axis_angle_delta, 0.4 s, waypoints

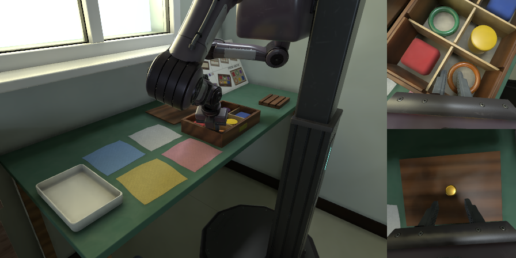R 474 -106 88, 29 -3 -96, -11 -99 0, 55. L 234 31 26, 15 -42 -90, -93 -36 0, 21. Base. Camera -225 786 482, 53 -72 -45, -81 -59 0

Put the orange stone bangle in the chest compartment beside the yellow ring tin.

right position: 0.0 0.0 0.0
left position: 0.2 0.1 -0.1; rotation: 0.72 -0.29 0.63 0.3; gripper: 2.8
base: 0.0 0.0 0.0
